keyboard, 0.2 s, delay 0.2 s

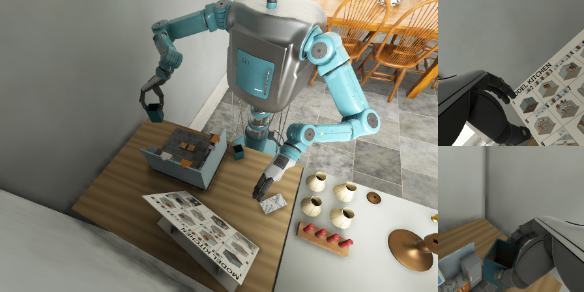R -321 595 622, -1 87 -50, -100 0 1, 43, tips 14 17 124, 23 75 125, 6 75 125. L 103 615 237, -31 85 -41, 51 52 69, 56, tips 15 -11 125, 24 -82 125, 6 -82 125. Base. Camera 917, -5 82 56, 100 6 0

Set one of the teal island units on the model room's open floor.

R> x15 B -1 13 -3.8
